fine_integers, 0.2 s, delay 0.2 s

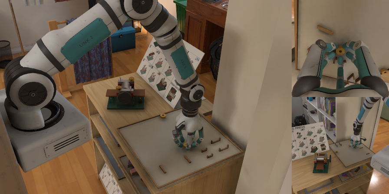R 563 -126 34, 0 0 -100, 65 76 0, 34, tips 0 -25 146, 24 -8 147, 15 20 146, -14 20 146, -24 -8 147. Base. Camera -127 -704 842, 53 64 -55, 77 -64 -1
56320,-12618,3359,-10832,-29475,36,3393,0,-2501,14623,2365,-758,14691,1497,1997,14639,-1444,2033,14642,-2379,-763,14689,0,0,0

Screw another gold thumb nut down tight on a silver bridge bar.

56271,-12614,2568,-10869,-29495,41,3311,0,-2355,14623,2160,-703,14643,1398,1903,14637,-1350,1886,14640,-2193,-721,14645,4,-1,-1
